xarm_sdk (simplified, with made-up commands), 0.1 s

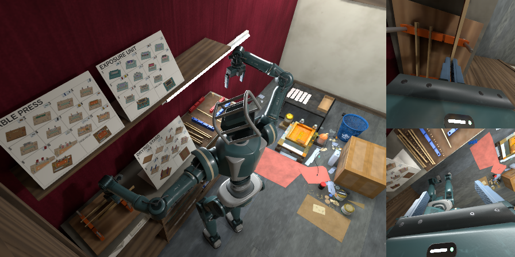R 372 -238 498, 0 0 -100, 0 -100 0, 110. L 224 679 150, 0 -2 -100, -95 -32 1, 5. Base. Camera -529 635 1430, 57 -36 -74, -54 -84 -1
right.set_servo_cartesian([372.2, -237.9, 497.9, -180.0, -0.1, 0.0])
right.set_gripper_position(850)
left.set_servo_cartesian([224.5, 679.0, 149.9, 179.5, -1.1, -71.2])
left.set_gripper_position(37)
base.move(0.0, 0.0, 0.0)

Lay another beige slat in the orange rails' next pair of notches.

right.set_servo_cartesian([372.1, -238.1, 497.9, -180.0, 0.0, -0.1])
left.set_servo_cartesian([230.8, 728.4, 119.9, 179.9, -0.3, -71.6])
left.set_gripper_position(0)
base.move(0.0, -0.2, 0.0)
